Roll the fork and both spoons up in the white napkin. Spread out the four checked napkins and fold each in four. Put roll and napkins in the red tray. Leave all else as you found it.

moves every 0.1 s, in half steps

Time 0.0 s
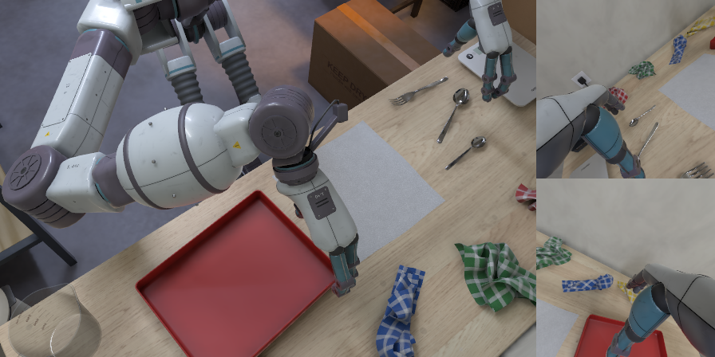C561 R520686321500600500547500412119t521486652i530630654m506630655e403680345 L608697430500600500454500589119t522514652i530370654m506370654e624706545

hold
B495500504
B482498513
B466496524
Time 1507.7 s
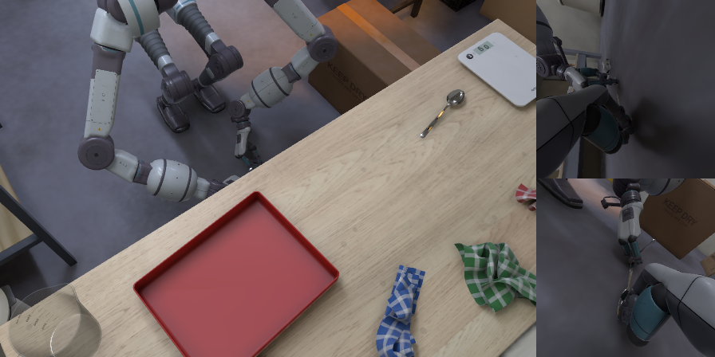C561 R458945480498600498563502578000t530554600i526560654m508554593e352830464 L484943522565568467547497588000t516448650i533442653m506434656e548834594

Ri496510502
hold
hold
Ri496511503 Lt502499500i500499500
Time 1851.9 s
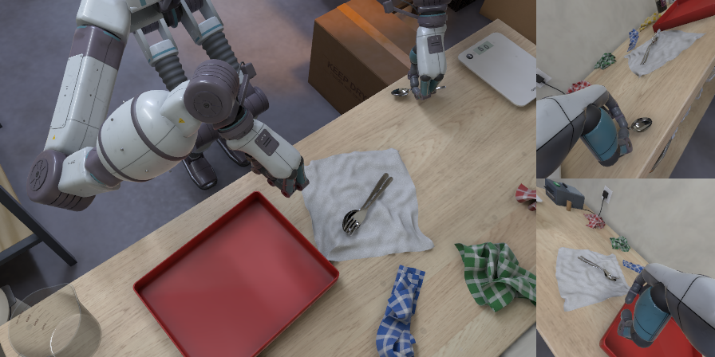C561 R501707363500600500583500444004t524541633i527576636m509554593e387720371 L591733446501600500480500598000t524453632i528434635m509445581e607681586

L500480496502498500500
L497480492500494500500t500497499m500500501
L495478485500492500500i500502499
L494476481500490500500t501497499
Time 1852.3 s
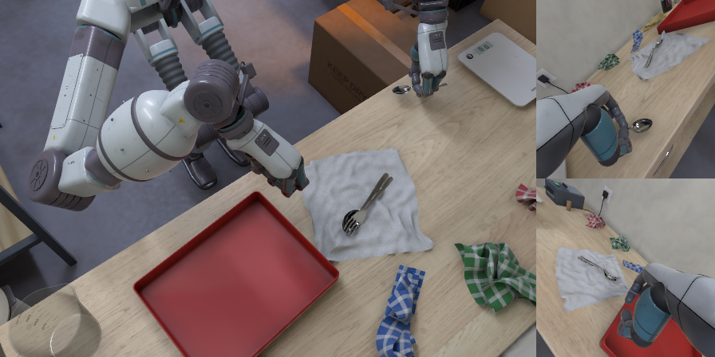C561 R501707363500600500583500444004t524541633i527576636m509554593e387720371 L590728444500600501476500597000t524452633i528435635m509445582e608680583

L492476477500490500500
L494480479500490500500
L496486484500492500500
L497492492
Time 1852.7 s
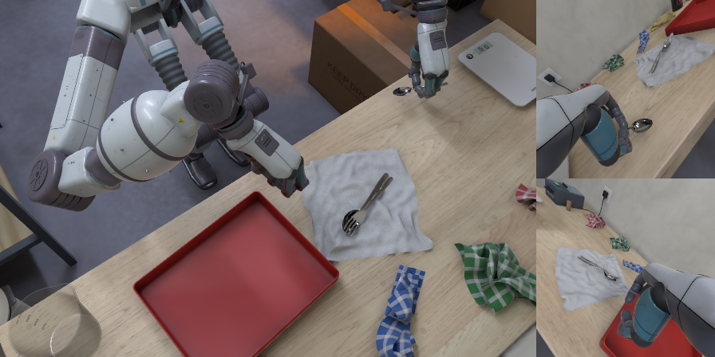C561 R501707363500600500583500444004t524541633i527576636m509554593e387720371 L589725440500600501470500595000t524452633i528435635m509445582e610680578

L498496498500498500500
hold
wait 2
Rt500496505i499505507m499500505
Rt500483515i499522517m499504524
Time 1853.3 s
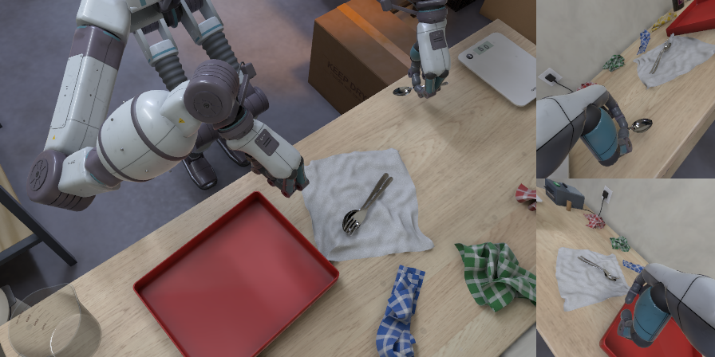C561 R501707363500600500583500444006t524540635i526578638m509554594e387720371 L589724440500600501469500595000t524452633i528435635m509445582e610680577

Rt502462520i500540518m497530550
Rt500456513i503541509m498559552
Rt499467503i505525501m499568532
Rt497483498i504511499
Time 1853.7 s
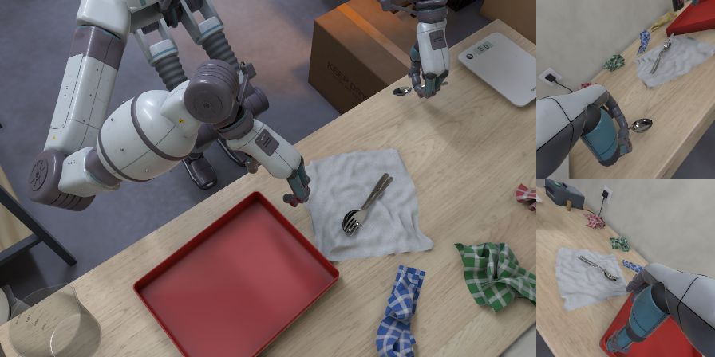C561 R501707363500600500583500444102t524494654i528624655m506609654e387720371 L589724440500600501469500595000t524452633i528435635m509445582e610680577

Rt497492498i502506499m500522501
Rm500507500
hold
hold
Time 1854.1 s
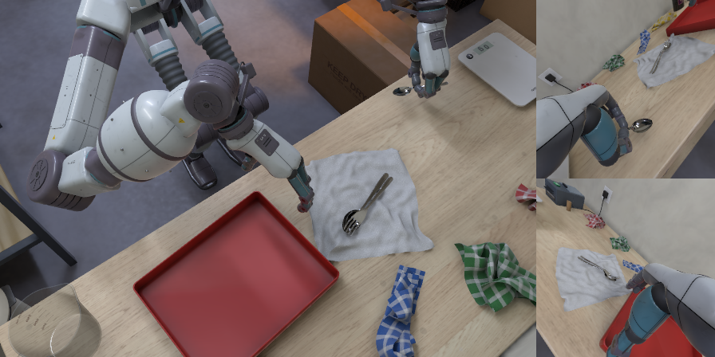C561 R501707363500600500583500444119t521486652i530629654m506630655e387720371 L589724440500600501469500595000t524452633i528435635m509445582e610680577

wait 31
Rt500503501i500498501 L500500498
R498500504500498500500t500508501i500494501m500496500 L495496487500498500500
R493500507t500511501i500490501m500493500 L488492475500496500500e509492471
R491498509500496500500t500512501i500490500m500490500 L481490462500494500500
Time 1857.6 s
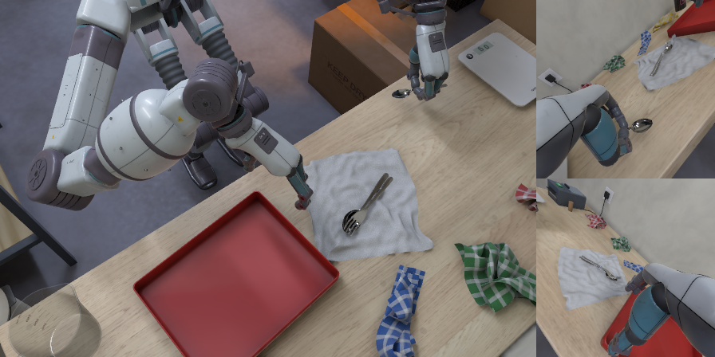C561 R500707364500600500583500445106t521496653i530619656m506625655e387720371 L587723437500600501467499595000t524452633i528435635m509445582e611679574

R489498509500496500500t500511500m500490500 L480488454500492500500
R489498511500496500500t500511500i500495499m500489500 L477488446500488500500
R489498513500496500500t500511500i500493500m500489500 L473486441500488500500
R489496515500494500500t500511500i500490500m500489500 L470486437500486498500e512490415
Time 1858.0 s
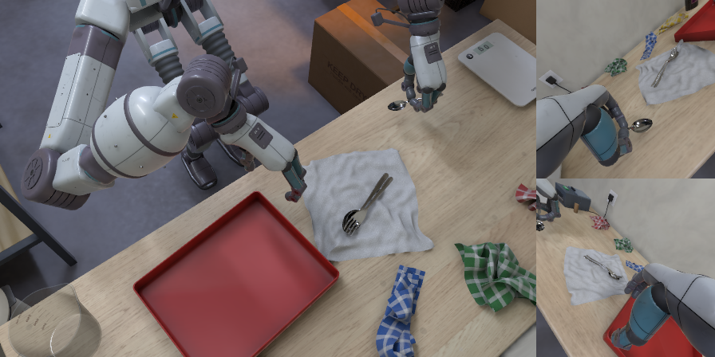C561 R498706367500600500585500448080t521510653i530611655m506611655e385720371 L582721426500600501460499592000t524452633i528435635m509445582e614678560

R487498515500494500500t500510500i500489500m500490500 L468486433500486498500e509486408
R487498515t500509500i500489500m500490500 L468486431498486500500e503486406
R487498515500496500500t500508500i500490500m500489500 L466488431498484500500
R489498513t500499500i500499500m500499500 L468490433500484500500
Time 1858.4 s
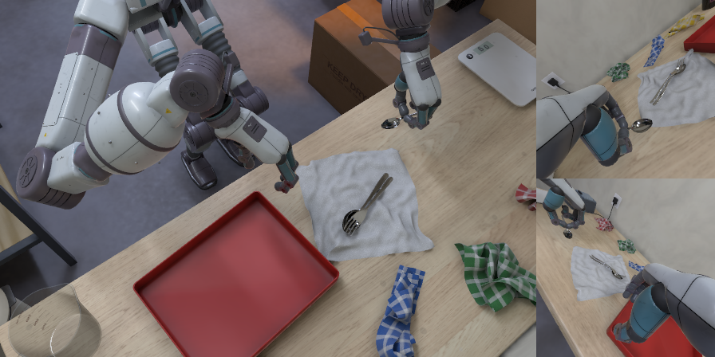C561 R495706370500600499587500451056t521521653i530597655m506598655e382719372 L575718411500600500450500586000t524452633i528435635m509445582e615676540

R489500513500496500500t501511498i500492499m500496499 L466494435500484498500
R489500511t500499500i500497500m500497500 L468496437500482498500
R489500509t500501500i500496500m500495500 L470498439500482500500e488490416
R491500509t500505500i500496500m500498500e488496501 L468502439498482500500e482490414
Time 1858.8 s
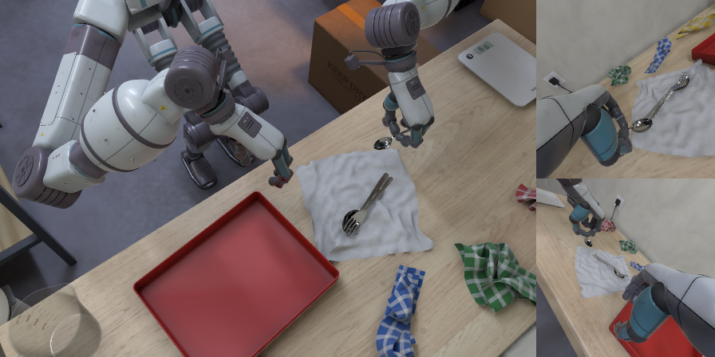C561 R493706372500600499588500452052t521522653i530594655m506595654e380719372 L569717400499600501440499580000t524452633i528435635m509445582e613675521

R491500509t501518497i500489498m500496499 L468504437498480498500e477494407
R491498507t500501500i500499500m500499500 L464510434500476498500e471496401
R491500507t499493501i500504501 L462514432500474500500e469498405
R491500507 L462514430500474498500e461500400
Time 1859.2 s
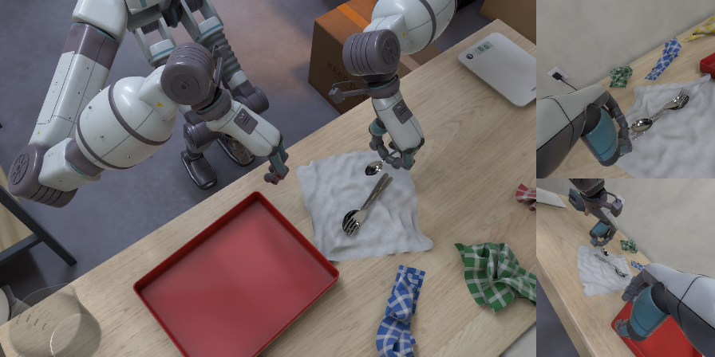C561 R491706374500600499588500452046t521526653i530591655m506593654e378719373 L561720384499600501426499567000t524452633i528435635m509445582e607674501

R491500509i500503500 L464514432500474498500e460502408
R491500507 L464516436498474498500e456506410
R493500507 L465516440498474498500e456504417
R493500505 L469518447500476500500e458504430
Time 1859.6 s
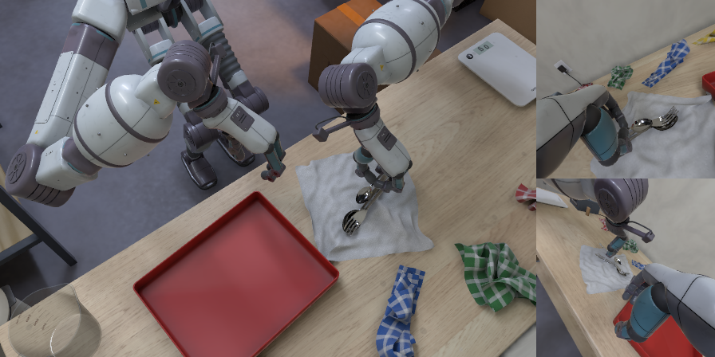C561 R490706375500600499588500452049t521523653i530593655m506593654e376719373 L555723373500600501416500554000t524452633i528435635m509445582e598675482

R494498503 L474514453500480500500
R496500504 L479514464500484498500
R498500504 L485510472498488498500
L491506485498492500500
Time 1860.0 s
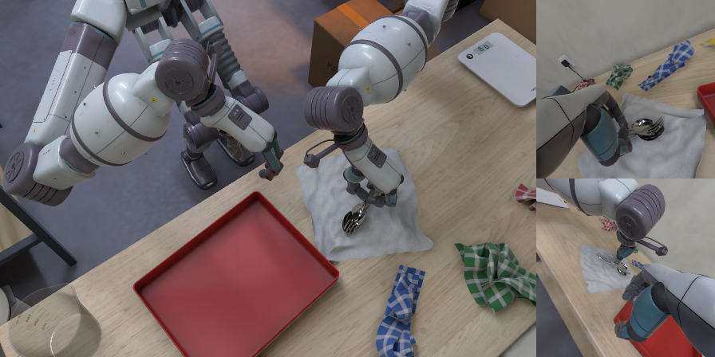C561 R489705376500600499588500452049t521523653i530593655m506593654e375718374 L550725364500600501409500542000t524452633i528435635m509445582e591676472

hold
L500498500
hold
hold
hold
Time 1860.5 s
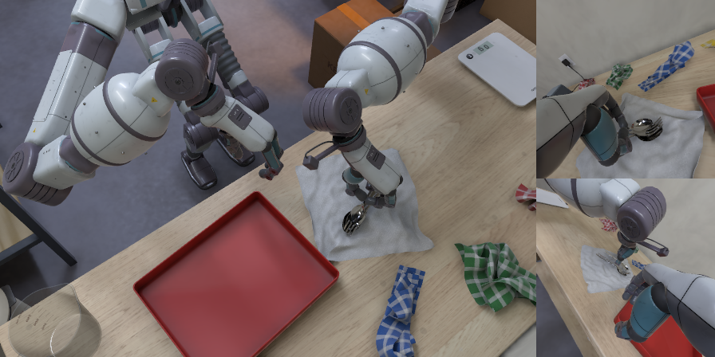C561 R489705376500600499588500452049t521523653i530593655m506593654e375718374 L549725364500600500409500541000t524452633i528435635m509445582e590676471

L502504500
L502510500
L502516500
L500518498
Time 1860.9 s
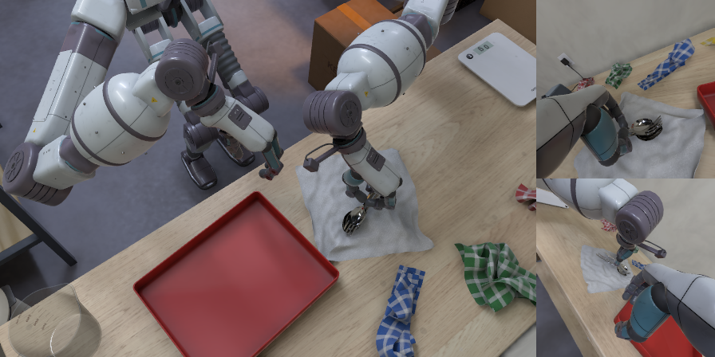C561 R489705376500600499588500452049t521523653i530593655m506593654e375718374 L550728364500600500409500541000t524452633i528435635m509445582e590677471

L500520498
L500518500
L500516500
L500512500
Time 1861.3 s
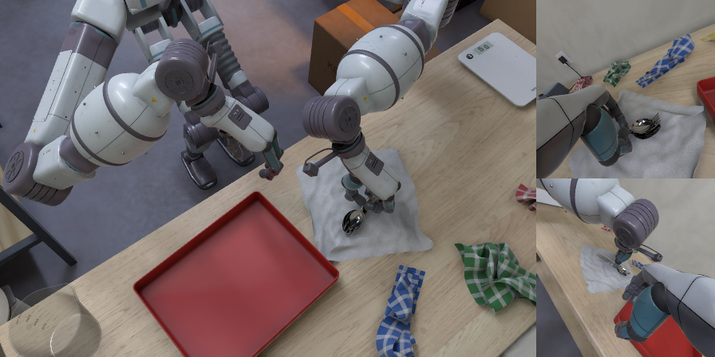C561 R489705376500600499588500452049t521523653i530593655m506593654e375718374 L550731363500600500409500541000t524452633i528435635m509445582e590679471

hold
L500502500
hold
hold
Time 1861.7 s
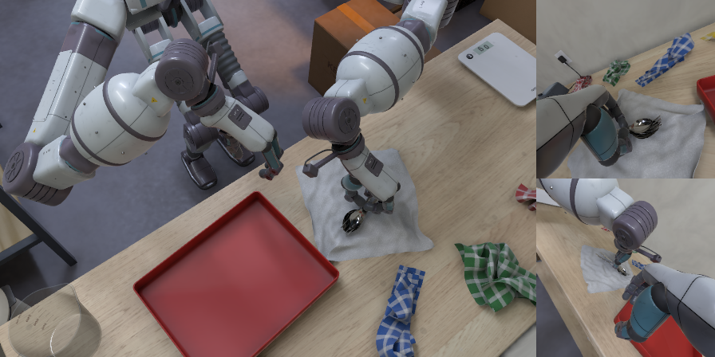C561 R489705376500600499588500452049t521523653i530593655m506593654e375718374 L550732363500600500409500542000t524452633i528435635m509445582e590680471

hold
Lt501498499i500501499
Lt500499500i500501500
Lt500501500i500499500
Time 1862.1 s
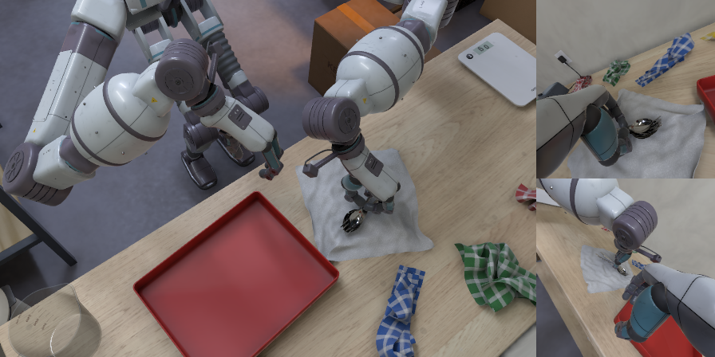C561 R489705376500600499588500452049t521523653i530593655m506593654e375718374 L550732363500600500409500542000t524452633i528434635m509445582e590680471

hold
Lt500502500i500498500
Lt500502500
Lt500505500i499495500
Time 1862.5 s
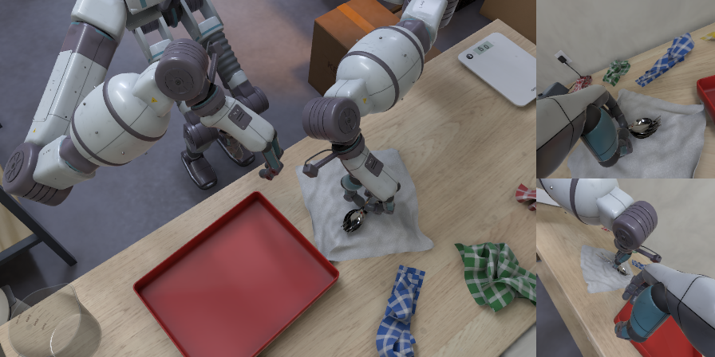C561 R489705376500600499588500452049t521523653i530593655m506593654e375718374 L550732363500600500409500541000t524455633i528432635m509445582e590680471

Lt500506500i498490499m500501505
Li499491500m500500507
Lt500502500i499496500m500500507
Lm500500506
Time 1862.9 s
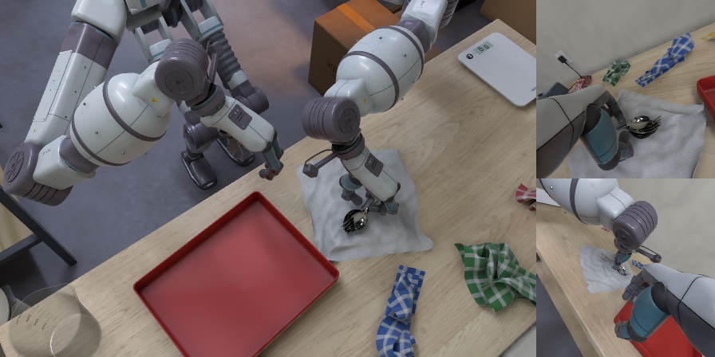C561 R489705376500600499588500452049t521523653i530593655m506593654e375718374 L550732363500600500409500541005t524460633i526423635m509445589e590680471

Li500501500
hold
hold
Lm500500501
L500496500e502490502
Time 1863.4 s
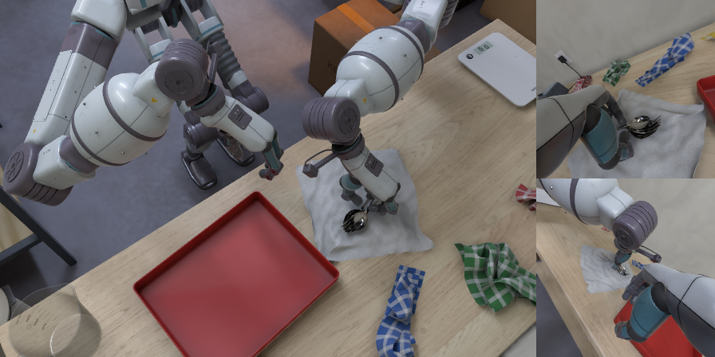C561 R489705376500600499588500452049t521523653i530593655m506593654e375718374 L550732363500600500409500542004t524460633i526424635m509446592e590680471

L500490500
L500480500
L500474500
L500470500
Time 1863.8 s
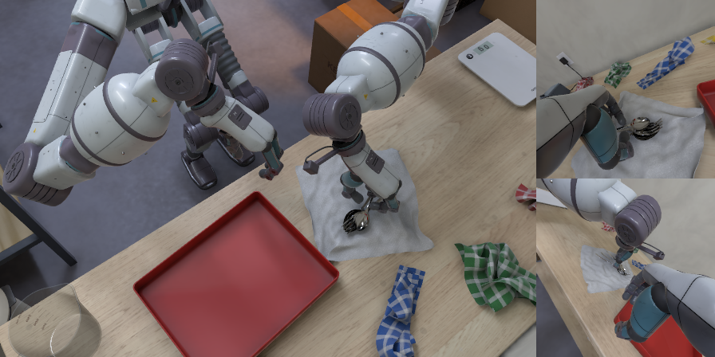C561 R489705376500600499588500452049t521523653i530593655m506593654e375718374 L550728363500600500409500541004t524460633i526424635m509446593e590677471

L500470500
L502470500500502500500
L504472500500504500500
L512476501500508500500
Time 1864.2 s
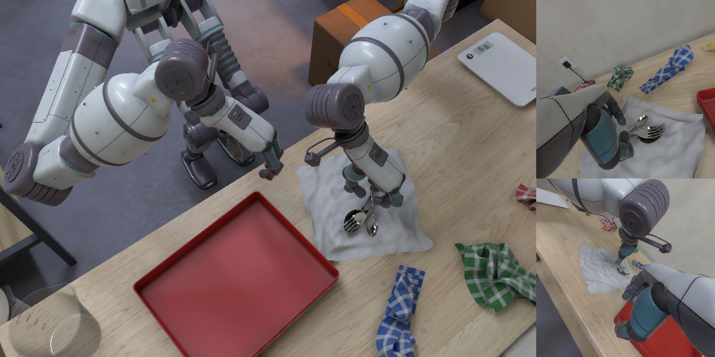C561 R489705376500600499588500452049t521523653i530593655m506593654e375718374 L550722363500600500410500543004t524460633i526424635m509446593e590675471

L522476502500514500500e516480524
L532474505500520500500
L540470506500526500500
L546472506500532500500
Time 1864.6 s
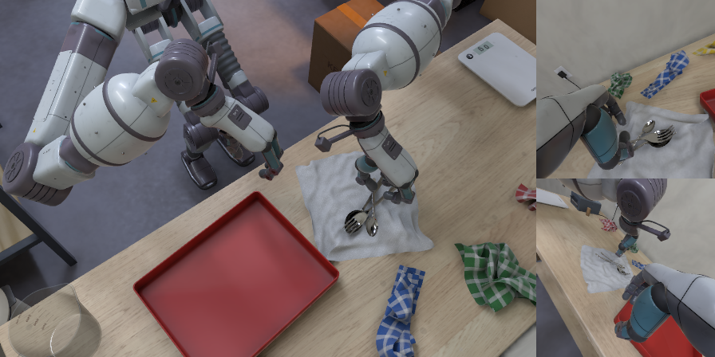C561 R489705376500600500588500452049t521523653i530593655m506593654e375718374 L555717364500600500415500553004t524460633i526424635m509446593e595671477

L550474507500536500500
L554476505500538500500
L556478505498538502500
L554482505498538502500e527500553
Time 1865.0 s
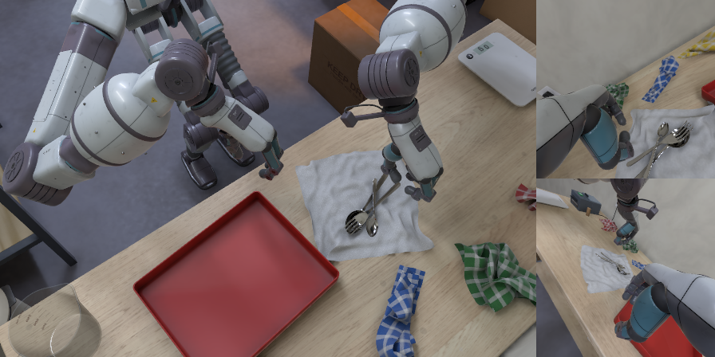C561 R489705376500600500588500452049t521523653i530593655m506593654e375718374 L567711365501600501434500575004t524460633i526424635m509446593e601671488

L552486503498538502500e524500548
L548490501498536500500
L542496500500534500500
L538500498500534502500
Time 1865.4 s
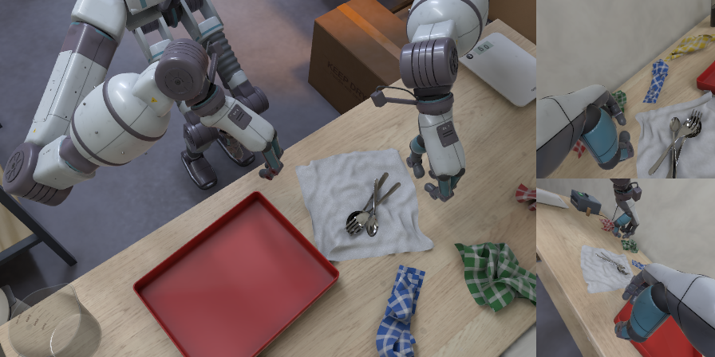C561 R489705376500600499588500452049t521523653i530593655m506593654e375718374 L577709365501600501456500590004t524460633i526424635m509446593e605672497

L539500496500534502500
L541500494498536502500
L539500494498536500500
L539502494500536500500
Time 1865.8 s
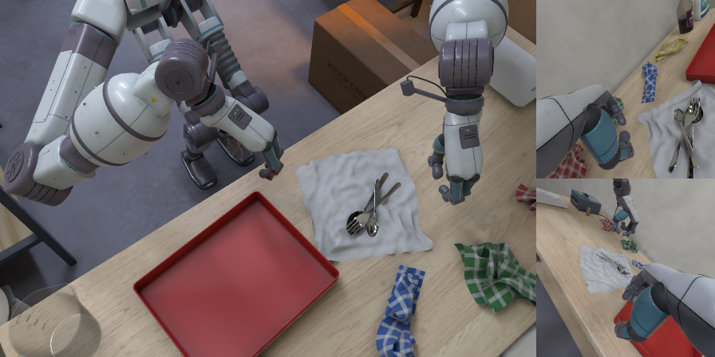C561 R489705376500600499588500452049t521523653i530593655m506593654e375718374 L585709364501600500481500598004t524460633i526424635m509446593e607675500

L537500491500534500500e500508498
L535500491500532502500e498506496
L531500493500530502500
L525500494500526500500
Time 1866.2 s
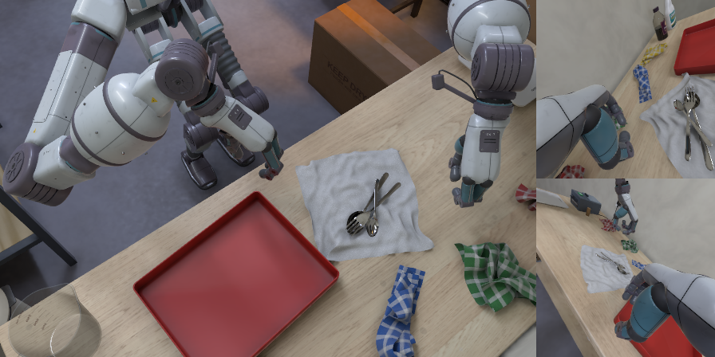C561 R489705376500600499588500452049t521523653i530593655m506593654e375718374 L592709362500600500505500600004t524460633i526424635m509446593e606677499

L518504496500520500500
L513500495500514500500
hold
hold
